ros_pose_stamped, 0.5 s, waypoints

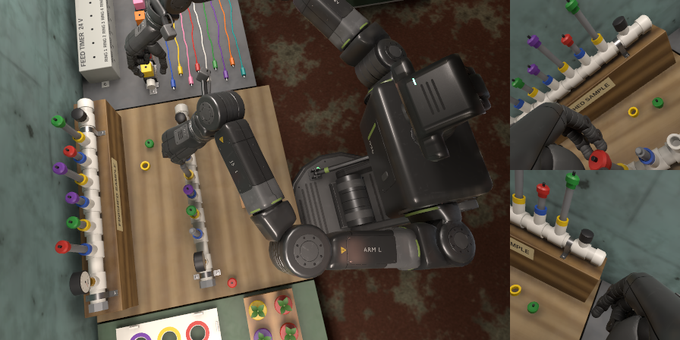R 634 -339 212, 0 25 -97, 100 -1 0, 25, tips 16 19 124, 15 75 125, 6 44 74, -10 41 66, -21 39 59. L 575 -112 204, -1 1 -100, -100 -4 1, 16, tips 16 -33 124, 25 -63 125, 4 -64 125, -10 -42 56, -22 -41 51. Base. Camera 464 193 991, -6 -27 -96, -98 19 0
right_pose: {position: {x: 0.6336, y: -0.3389, z: 0.2116}, orientation: {x: -0.704, y: -0.699, z: -0.087, w: 0.088}}
right_gripper: {position: 0.0254}
right_thumb: {thumb_x: 0.0156, thumb_y: 0.0188, thumb_z: 0.1243}
right_index: {index_x: 0.0153, index_y: 0.0749, index_z: 0.1250}
right_middle: {middle_x: 0.0061, middle_y: 0.0435, middle_z: 0.0737}
right_ring: {ring_x: -0.0096, ring_y: 0.0405, ring_z: 0.0661}
right_little: {little_x: -0.0210, little_y: 0.0392, little_z: 0.0594}
left_pose: {position: {x: 0.5748, y: -0.1116, z: 0.2037}, orientation: {x: 0.720, y: -0.694, z: -0.005, w: 0.001}}
left_gripper: {position: 0.0158}
left_thumb: {thumb_x: 0.0156, thumb_y: -0.0326, thumb_z: 0.1235}
left_index: {index_x: 0.0247, index_y: -0.0630, index_z: 0.1250}
left_middle: {middle_x: 0.0041, middle_y: -0.0638, middle_z: 0.1247}
left_ring: {ring_x: -0.0103, ring_y: -0.0420, ring_z: 0.0558}
left_little: {little_x: -0.0218, little_y: -0.0414, little_z: 0.0508}
base: {forward: 0.0000, left: 0.0000, turn_left: 0.000}

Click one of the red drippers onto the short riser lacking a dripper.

right_pose: {position: {x: 0.6342, y: -0.3383, z: 0.2105}, orientation: {x: -0.704, y: -0.699, z: -0.087, w: 0.089}}
right_thumb: {thumb_x: 0.0157, thumb_y: 0.0187, thumb_z: 0.1243}
right_middle: {middle_x: 0.0061, middle_y: 0.0435, middle_z: 0.0739}
right_ring: {ring_x: -0.0097, ring_y: 0.0407, ring_z: 0.0661}
right_little: {little_x: -0.0209, little_y: 0.0387, little_z: 0.0592}
left_pose: {position: {x: 0.5950, y: -0.1440, z: 0.1457}, orientation: {x: 0.707, y: -0.707, z: 0.000, w: 0.000}}
left_gripper: {position: 0.0009}
left_thumb: {thumb_x: 0.0195, thumb_y: -0.0641, thumb_z: 0.1090}
left_index: {index_x: 0.0207, index_y: -0.0460, index_z: 0.1182}
left_middle: {middle_x: 0.0048, middle_y: -0.0472, middle_z: 0.1169}
left_ring: {ring_x: -0.0105, ring_y: -0.0422, ring_z: 0.0557}
left_little: {little_x: -0.0214, little_y: -0.0414, little_z: 0.0507}
base: {forward: 0.0002, left: 0.0002, turn_left: 0.001}
